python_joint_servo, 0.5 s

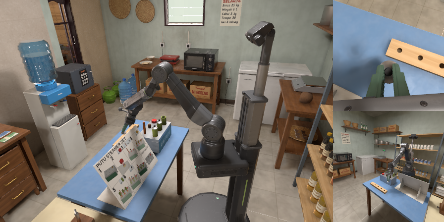R joints 28 53 73 29 30 128, 639 -307 165, 51 1 -86, 2 -100 0, 12. Torso joints 515. Base. Camera 368 1012 998, -3 -88 -47, -100 6 -4
arm.servo_j([0.484, 0.918, 1.278, 0.510, 0.528, 2.243])
arm.gripper.move(0.012)
torso.move(0.515)
base.move(0.000, 0.000, 0.000)

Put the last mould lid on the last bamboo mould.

arm.servo_j([0.639, 0.735, 1.454, 0.467, 0.516, 2.330])
arm.gripper.move(0.000)
